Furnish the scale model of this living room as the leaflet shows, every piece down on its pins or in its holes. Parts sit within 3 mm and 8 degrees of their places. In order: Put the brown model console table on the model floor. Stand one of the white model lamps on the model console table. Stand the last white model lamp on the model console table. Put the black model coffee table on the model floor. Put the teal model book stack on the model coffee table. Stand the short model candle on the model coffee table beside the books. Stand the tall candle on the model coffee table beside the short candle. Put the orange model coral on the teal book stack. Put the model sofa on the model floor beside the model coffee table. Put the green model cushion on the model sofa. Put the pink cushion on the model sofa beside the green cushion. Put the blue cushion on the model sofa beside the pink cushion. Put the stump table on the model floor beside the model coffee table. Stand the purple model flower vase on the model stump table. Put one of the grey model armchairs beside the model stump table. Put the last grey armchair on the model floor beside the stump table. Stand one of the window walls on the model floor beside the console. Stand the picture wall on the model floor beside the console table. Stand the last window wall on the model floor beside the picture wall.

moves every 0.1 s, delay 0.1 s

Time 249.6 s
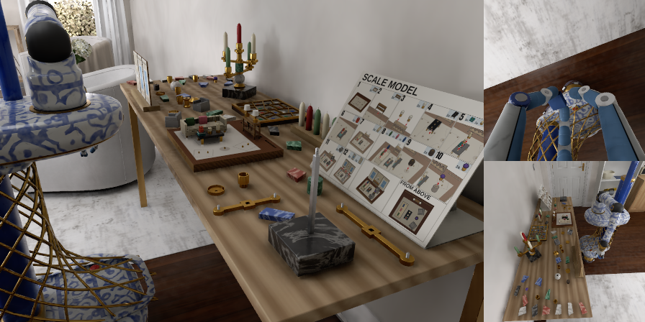C525 R336656629500600501589501455026t500480647i515509646m478514647e334524591

R513448504499499499500t500503499m503496499
R513448504499498499500t500503499i498499500m504495499
R512448504499498500500t500505498i497498499m506494498
R513448505499498500500
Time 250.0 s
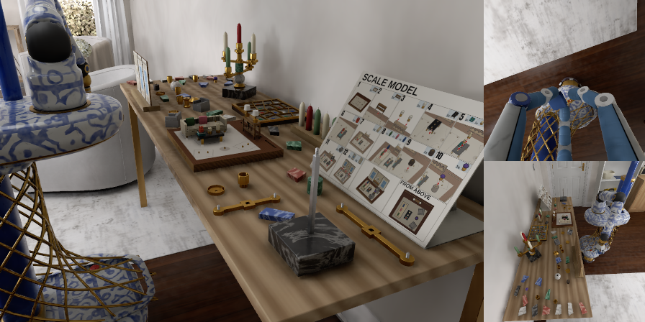C525 R342634630500600501590500457024t500481646i513508645m478514647e337505587

R515449504500498499500t500504498i499499499m504495498
R518453500500498499500t500503499i502501501m503496499
R523458496499497500500t500502499m502496499
R530463491499496500500i503502501m501497499
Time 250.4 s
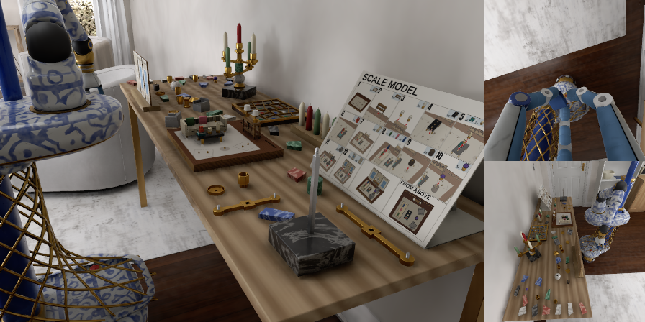C525 R349612630500600501592500460023t500481646i512507644m478514647e342489579

R536467486499496499500t500501500
R539470483499495499500i502501501
R540472482499495500500t500502499i501500500m503497498
R541473481499495500500t500504499i499499500m504496499
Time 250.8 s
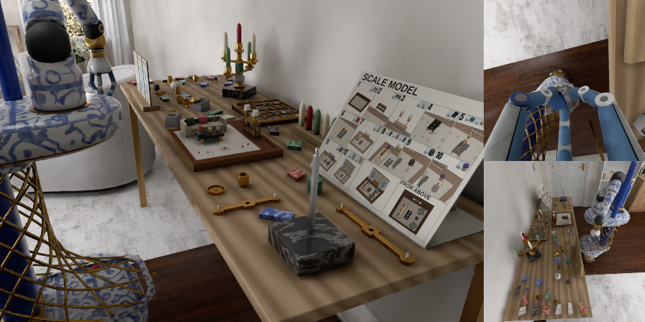C525 R365597624500600501594500467026t500480647i514508645m478513647e351476571

R542473481499495500500t500503499m503497499
R542473482499495500500t500504498i498499499m504496498
R542473482500495499500m504496498
R542475481500495499500t500502499i500501500m503497499
